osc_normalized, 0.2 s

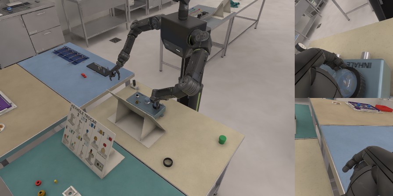R 439 -332 160, 22 41 -88, 88 -47 0, 32, tips 13 8 104, 13 70 105, 5 37 62, -8 34 55, -18 33 50. L 305 50 71, 1 1 -100, 53 85 2, 65, tips 13 0 104, 20 -78 105, 6 -78 105, -9 -34 54, -18 -33 49. Base. Camera 1054 987 1154, -44 -62 -64, -81 59 -2

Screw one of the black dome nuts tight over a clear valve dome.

[0.000, 0.000, 0.000, 0.000, 0.000, 0.000, 0.20, 0.000, 0.000, 0.000, 0.000, 0.000, 0.000, 0.000, 0.000, 0.000, 0.000, 0.000, 0.000, 0.000, 0.000, 0.000, -0.010, -0.006, 0.001, -0.004, 0.011, 0.514, -0.61, 0.000, 0.000, 0.000, 0.000, 0.000, 0.000, 0.000, 0.000, 0.000, 0.000, -0.002, 0.008, 0.000, 0.000, 0.006, 0.000, 0.000, 0.000]
